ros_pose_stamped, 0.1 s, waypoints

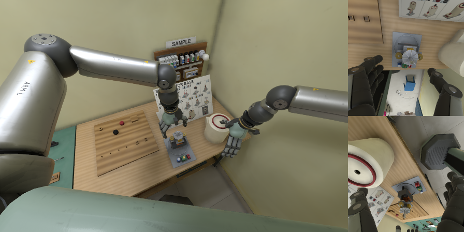R 462 -212 1016, 5 24 -97, -100 -2 -6, 126, tips 0 -91 135, 23 90 136, 0 90 136, -23 90 136. L 473 44 1043, 1 -10 -99, 48 -87 10, 99, tips 0 59 145, 23 -59 147, 0 -58 147, -23 -59 147. Base. Head 7 51. Camera 131 7 1573, 62 7 -78, 11 -99 0
right_pose: {position: {x: 0.4624, y: -0.2119, z: 1.0163}, orientation: {x: -0.713, y: 0.691, z: 0.065, w: 0.106}}
right_gripper: {position: 0.1261}
right_thumb: {thumb_x: 0.0000, thumb_y: -0.0914, thumb_z: 0.1348}
right_index: {index_x: 0.0230, index_y: 0.0896, index_z: 0.1364}
right_middle: {middle_x: 0.0000, middle_y: 0.0896, middle_z: 0.1363}
right_ring: {ring_x: -0.0230, ring_y: 0.0896, ring_z: 0.1363}
left_pose: {position: {x: 0.4733, y: 0.0440, z: 1.0428}, orientation: {x: 0.968, y: 0.247, z: -0.006, w: 0.051}}
left_gripper: {position: 0.0994}
left_thumb: {thumb_x: 0.0000, thumb_y: 0.0587, thumb_z: 0.1454}
left_index: {index_x: 0.0230, index_y: -0.0585, index_z: 0.1467}
left_middle: {middle_x: 0.0000, middle_y: -0.0584, middle_z: 0.1469}
left_ring: {ring_x: -0.0230, ring_y: -0.0586, ring_z: 0.1466}
base: {forward: 0.0000, left: 0.0000, turn_left: 0.000}
head: {pan: 0.115, tilt: 0.890}

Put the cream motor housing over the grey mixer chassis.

right_pose: {position: {x: 0.5441, y: -0.2226, z: 1.0063}, orientation: {x: -0.783, y: 0.620, z: 0.017, w: 0.038}}
right_thumb: {thumb_x: 0.0000, thumb_y: -0.0916, thumb_z: 0.1347}
right_index: {index_x: 0.0230, index_y: 0.0898, index_z: 0.1362}
right_middle: {middle_x: 0.0000, middle_y: 0.0896, middle_z: 0.1362}
right_ring: {ring_x: -0.0230, ring_y: 0.0901, ring_z: 0.1359}
left_pose: {position: {x: 0.4599, y: 0.0726, z: 1.0328}, orientation: {x: 0.920, y: 0.382, z: -0.009, w: 0.088}}
left_gripper: {position: 0.1261}
left_thumb: {thumb_x: 0.0000, thumb_y: 0.0756, thumb_z: 0.1455}
left_index: {index_x: 0.0230, index_y: -0.0738, index_z: 0.1467}
left_middle: {middle_x: 0.0000, middle_y: -0.0737, middle_z: 0.1470}
left_ring: {ring_x: -0.0230, ring_y: -0.0730, ring_z: 0.1467}
base: {forward: 0.0000, left: -0.0001, turn_left: -0.001}
head: {pan: 0.111, tilt: 0.890}
